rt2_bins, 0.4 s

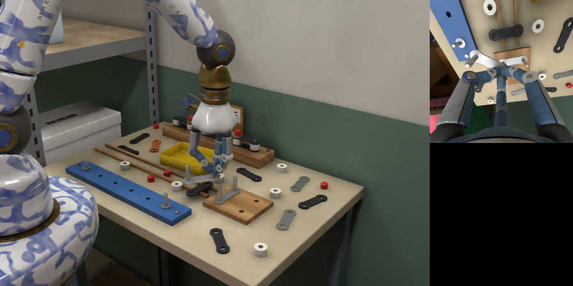R 426 -157 96, 1 3 -100, 76 -65 -1, 2, tips 0 -9 146, 8 4 146, -8 5 146. Base. Camera -257 -718 536, 71 58 -40, 63 -77 0

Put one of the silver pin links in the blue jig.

0 98 165 129 130 134 40 219 128 128 128 128 128 128 128 128 128 128 128 128
